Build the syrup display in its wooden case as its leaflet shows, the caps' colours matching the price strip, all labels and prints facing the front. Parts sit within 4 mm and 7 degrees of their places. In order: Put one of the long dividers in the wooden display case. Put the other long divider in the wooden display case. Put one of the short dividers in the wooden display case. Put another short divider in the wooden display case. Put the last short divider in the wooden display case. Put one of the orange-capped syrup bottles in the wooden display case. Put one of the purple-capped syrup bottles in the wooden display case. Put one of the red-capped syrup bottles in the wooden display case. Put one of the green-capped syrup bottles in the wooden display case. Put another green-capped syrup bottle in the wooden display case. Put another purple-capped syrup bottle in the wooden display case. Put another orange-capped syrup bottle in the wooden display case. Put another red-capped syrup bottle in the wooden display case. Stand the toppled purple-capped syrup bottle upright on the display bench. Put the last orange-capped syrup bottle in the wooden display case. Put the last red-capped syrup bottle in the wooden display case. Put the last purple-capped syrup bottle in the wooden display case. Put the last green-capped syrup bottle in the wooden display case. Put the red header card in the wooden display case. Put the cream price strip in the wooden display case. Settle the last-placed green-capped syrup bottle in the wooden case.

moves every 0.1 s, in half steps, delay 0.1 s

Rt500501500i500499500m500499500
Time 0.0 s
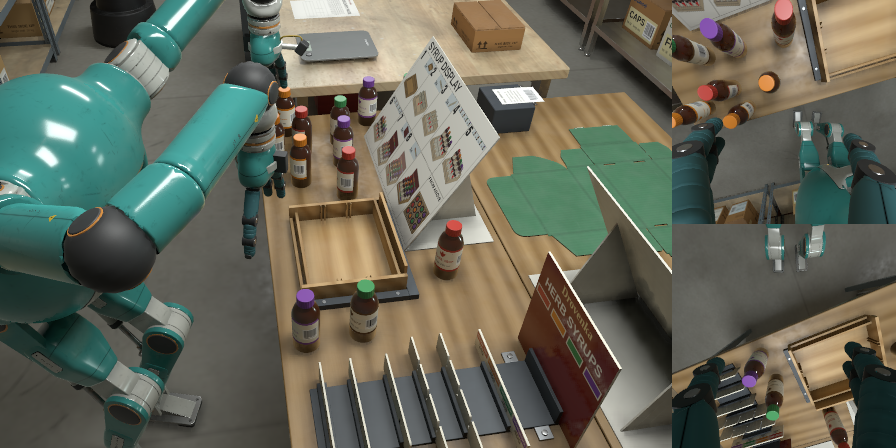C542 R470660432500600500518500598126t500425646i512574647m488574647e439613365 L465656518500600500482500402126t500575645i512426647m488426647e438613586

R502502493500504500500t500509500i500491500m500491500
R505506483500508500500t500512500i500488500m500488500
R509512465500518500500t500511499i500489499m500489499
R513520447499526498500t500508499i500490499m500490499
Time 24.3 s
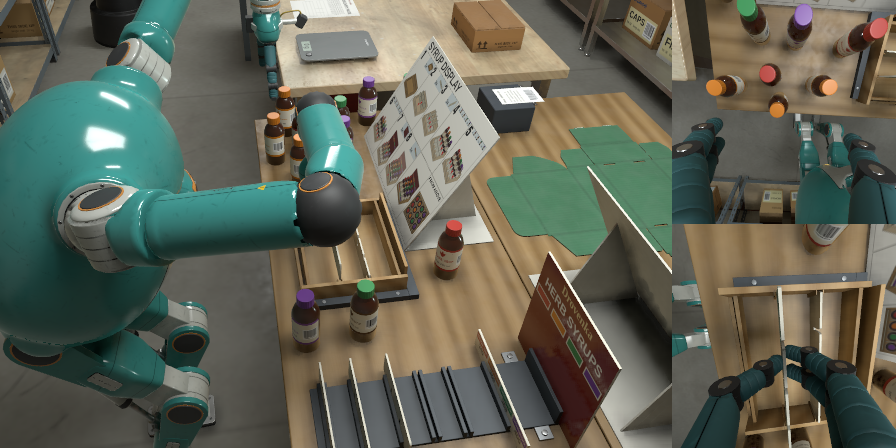C542 R496691470509599505598491516000t500492645i512507646m488508646e496622393 L463656543500600500517500402126t500575645i512426647m488426647e414613596

R502520499497500499500
R501530502496500499500
R499540503494500500500
R500540500
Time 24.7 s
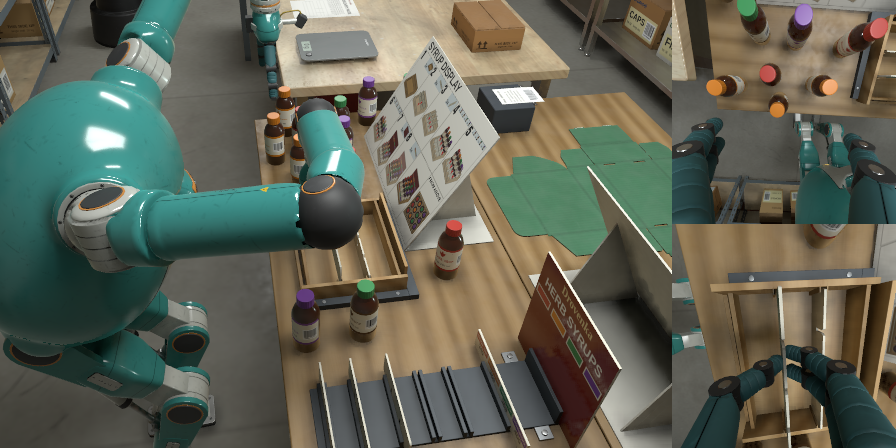C542 R496695470509600504598490516000t500492645i512507646m488507646e497624394 L463656543500600500517500402126t500575645i512426647m488426647e414613596

R501532497497500499500
R501526497497502499500
R501524497
hold
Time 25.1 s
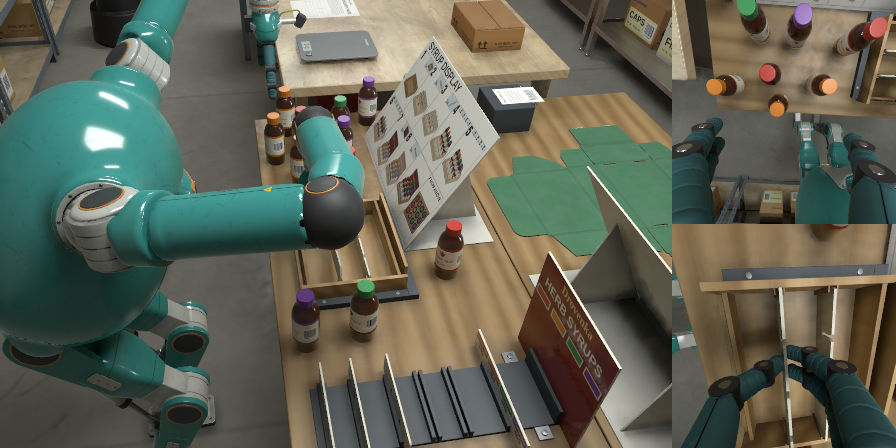C542 R496699471510599502598490516000t500494644i512508646m488508646e498626397 L463656543500600500517500402126t500575645i512426647m488426647e414613596

hold
R501508497501500502500
R499496498503500503500
R499492498508500504500
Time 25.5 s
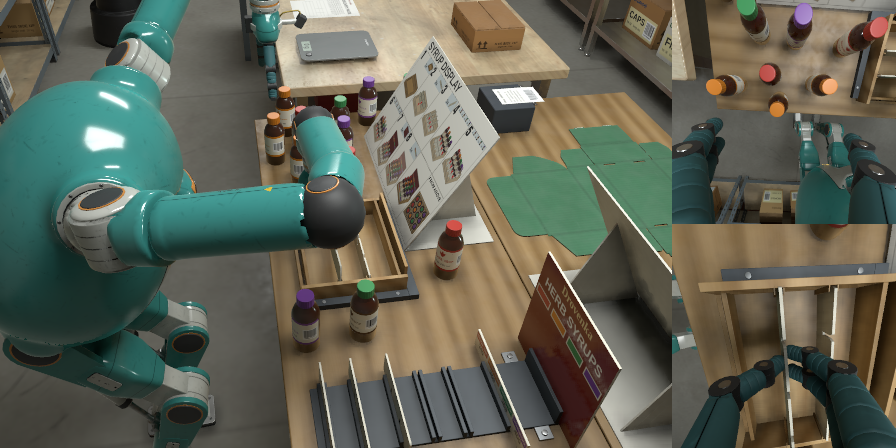C542 R496699471510599502598490516000t500494644i512508646m488508646e498626397 L463656543500600500517500402126t500575645i512426647m488426647e414613596

R499488496511500502500
R499486496513500502500
R499490498511500502500
R500494500507500502500
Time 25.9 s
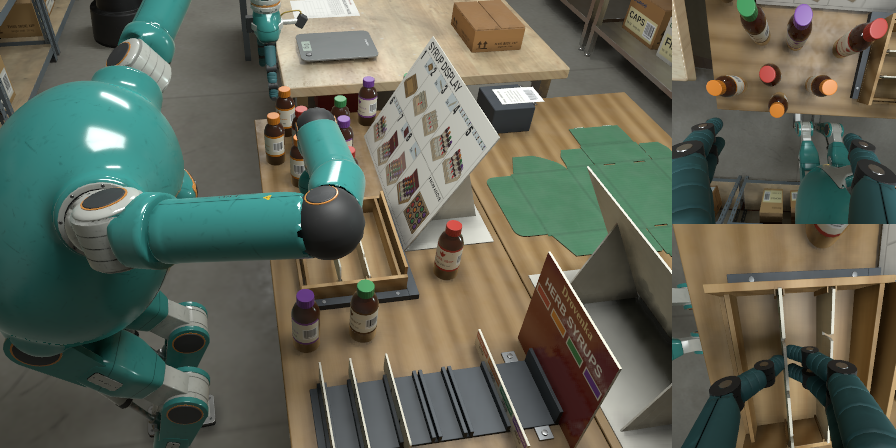C542 R496697470508599509598491515000t500493645i512508647m488509647e497627392 L463656543500600500517500402126t500575645i512426647m488426647e414613596

hold
hold
R500502500499500498500
R501506502497500499500
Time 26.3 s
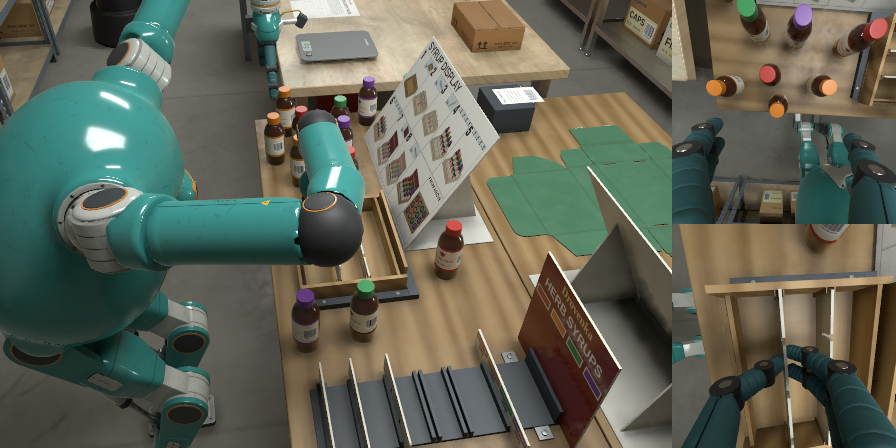C542 R496697470507599512598491515000t500493645i512508647m488509647e496627390 L463656543500600500517500402126t500575645i512426647m488426647e414613596

R499508503496500499500e502494516
R501508502496500499500t500508496i500492497m500493497
R501504502497500499500t500503499i500497499m500497499
Rt500499500i500501500m500501500
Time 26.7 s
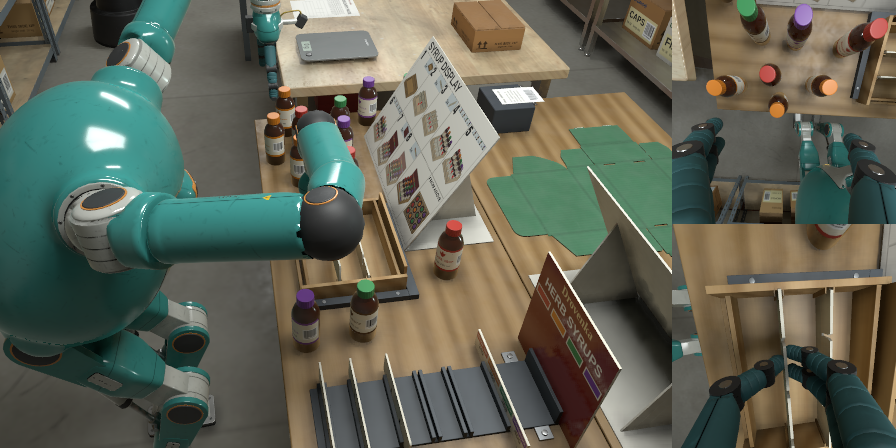C542 R496699471508599509598491515000t500493645i512508647m488509647e497626392 L463656543500600500517500402126t500575645i512426647m488426647e414613596

Rt500498500i500502500m500502500
Rt500497500i500503500m500503500
Rt500496500i500504500m500504500
Rt500493500i500505500m500504500
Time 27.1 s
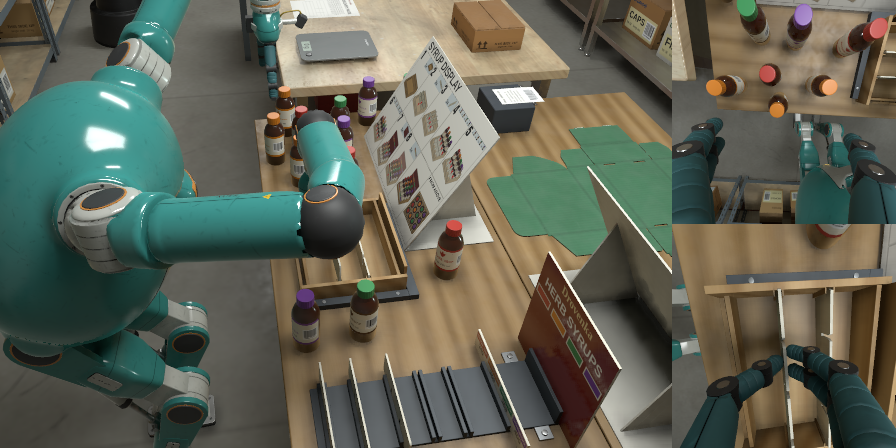C542 R496699471508599509598490515003t500491645i512510647m488511647e497627393 L463656543500600500517500402126t500575645i512426647m488426647e414613596

Rt500495500m500503500
hold
hold
hold
hold
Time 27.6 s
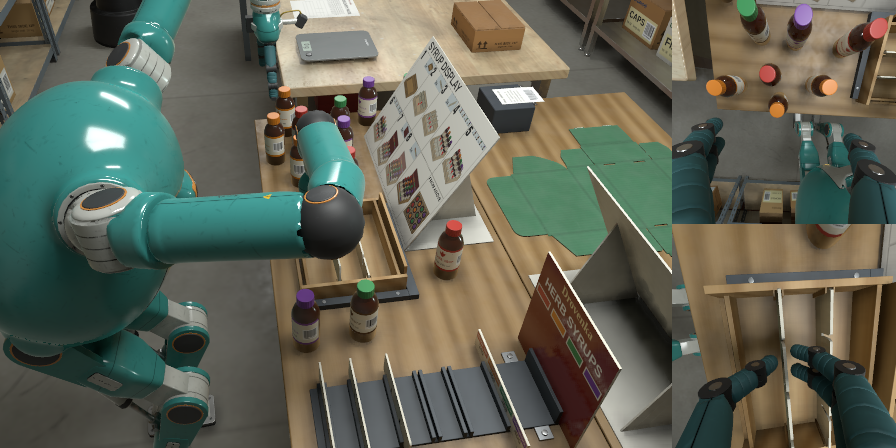C542 R496699471508599509598490515013t500485645i512515647m488515647e497627393 L463656543500600500517500402126t500575645i512426647m488426647e414613596

R501498497
R503496484498500501500
R505494466496500499500
R510494444491498499500
R514492425489498500500
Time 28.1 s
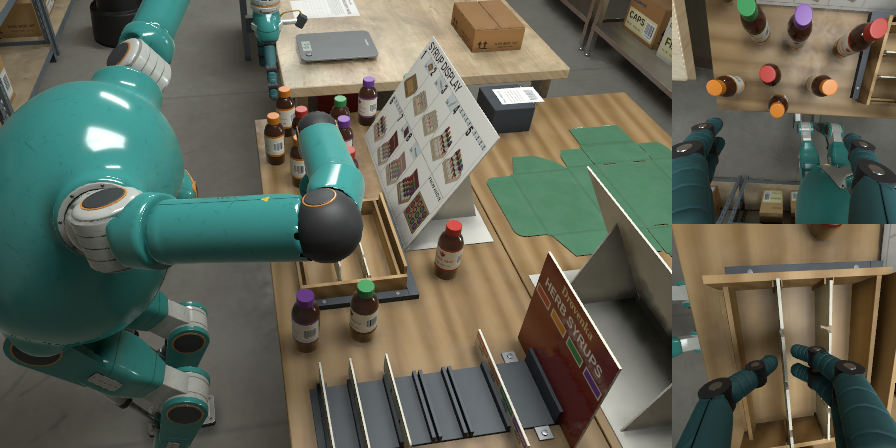C542 R497698466509599507598490516013t500485645i512515647m488515647e495626387 L463656543500600500517500402126t500575645i512426647m488426647e414613596

R516490418487500500500
R516490418487500500500
R513492436491498499500e476486456
R508494457494498500500e483490470
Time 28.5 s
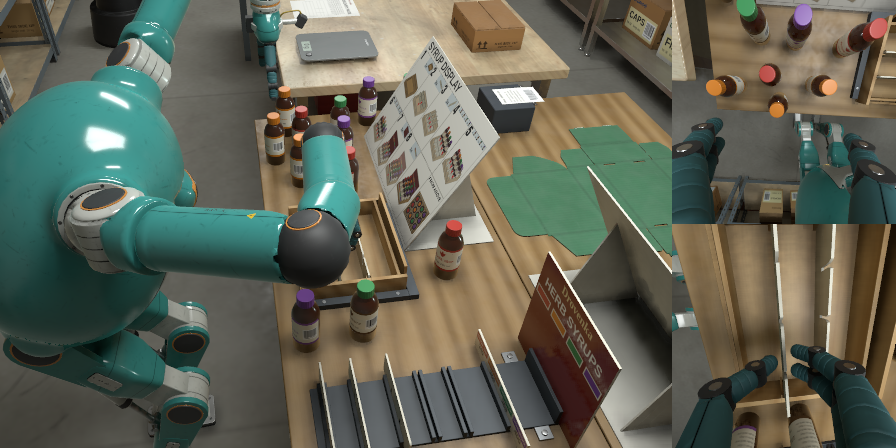C542 R499696450509600499598492517013t500485645i512515647m488515647e492625377 L463656543500600500517500402126t500575645i512426647m488426647e414613596

R503496480
R502500493
hold
hold
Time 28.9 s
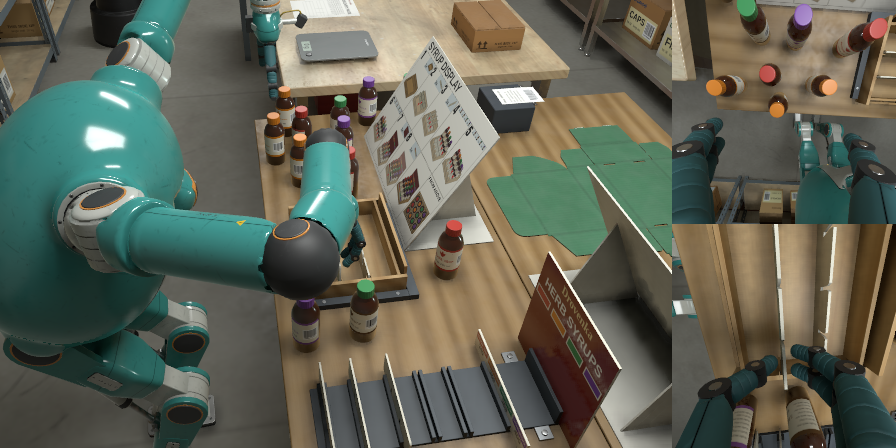C542 R501695444509600497598492518013t500485645i512515647m488515647e489624373 L463656543500600500517500402126t500575645i512426647m488426647e414613596

Rt500503501i500494500m500495500
Rt500504501
Rt500505500i500493499m500495500
Rt500506500i500493500m500494500
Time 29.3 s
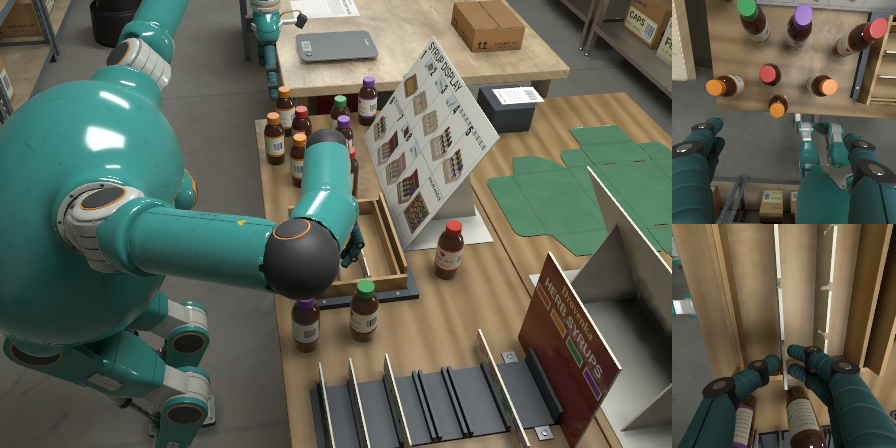C542 R501695444509600496598492518006t500487646i512511647m488511647e489624373 L463656543500600500517500402126t500575645i512426647m488426647e414613596

Rt500506500i500494500m500494500
Rt500501500i500499500m500497500
Rt500508496i500493496m500494497
Rt500517490i500486492m500488493
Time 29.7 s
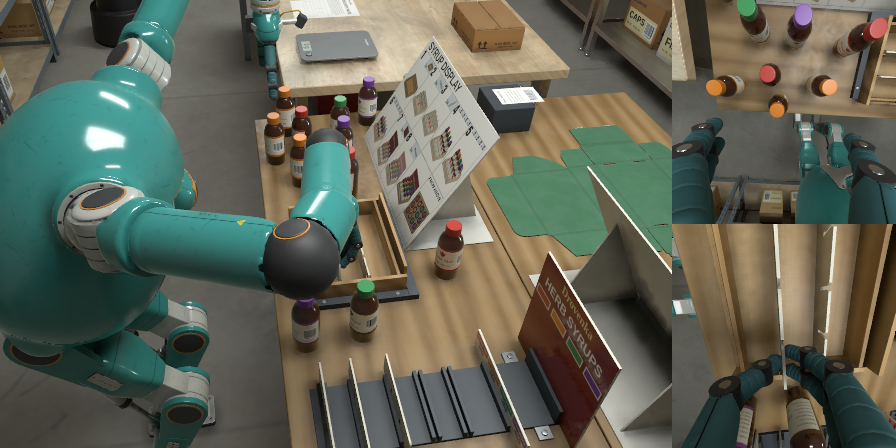C542 R501695444509600496598492518000t500491646i512507647m488507647e489624373 L463656543500600500517500402126t500575645i512426647m488426647e414613596

Rt500523486i500482490m500483491
hold
Ri500482491
R499504498502500499500t500521488
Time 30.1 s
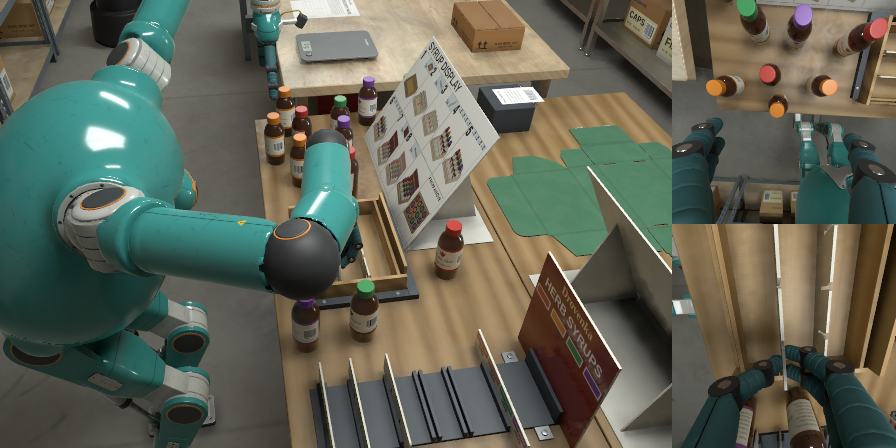C542 R501695444509600496598492518000t500492645i512506646m488506646e489624373 L463656543500600500517500402126t500575645i512426647m488426647e414613596

R499510498506502500500
R499514496509502501500
R501514496509500501500
R501514497507500502500
